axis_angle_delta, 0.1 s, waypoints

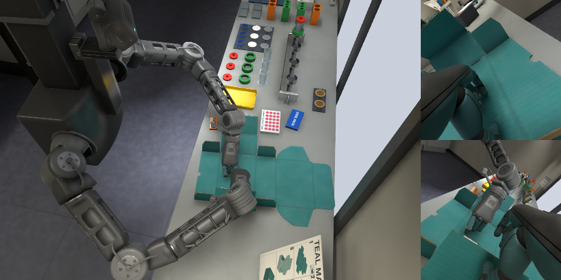R 524 -107 130, -1 14 -99, -2 99 14, 31, tips 16 16 107, 16 78 108, 6 44 74, -10 40 66. L 478 44 0, 0 0 -100, -3 100 0, 31, tips 15 -15 107, 16 -78 108, 6 -44 74, -10 -40 66. Base. Camera 530 -656 1178, -10 58 -81, 99 13 -2

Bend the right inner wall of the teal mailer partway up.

right position: -0.1 2.3 -0.3; rotation: -0.99 -0.11 -0.01 4.1; gripper: 3.1; thumb: 0.0 0.1 0.0; index: 0.0 0.0 0.0; middle: 0.0 0.0 0.0; ring: 0.0 0.0 0.0
left position: -0.3 0.1 -1.1; rotation: 0.42 0.58 -0.70 0.6; gripper: 3.3; thumb: -0.3 0.1 0.1; index: -0.1 -0.2 0.2; middle: 0.0 0.0 0.1; ring: 0.1 0.0 0.0
base: 0.0 0.0 0.0
